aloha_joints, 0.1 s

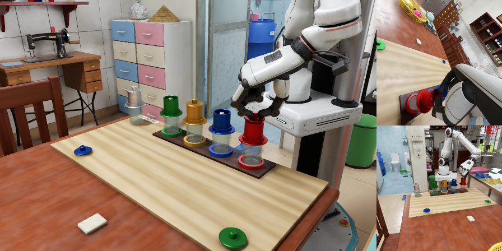R joints -55 9 117 -70 85 75, 426 250 908, -8 -29 -95, 89 -46 7, 2, tips 24 50 155, 26 81 157, 9 64 89, -14 61 79, -32 60 72. Torso joints 434. Camera 902 832 1189, -41 -83 -38, -90 44 -1
[-0.960, 0.158, 2.049, -1.226, 1.487, 1.301, 0.01, 0.024, 0.050, 0.155, 0.026, 0.081, 0.157, 0.009, 0.064, 0.089, -0.014, 0.061, 0.079, -0.032, 0.060, 0.072, 0.434]

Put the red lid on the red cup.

[-0.960, 0.162, 2.054, -1.225, 1.476, 1.313, 0.03, 0.024, 0.048, 0.155, 0.026, 0.083, 0.157, 0.009, 0.063, 0.090, -0.015, 0.061, 0.079, -0.031, 0.059, 0.072, 0.434]
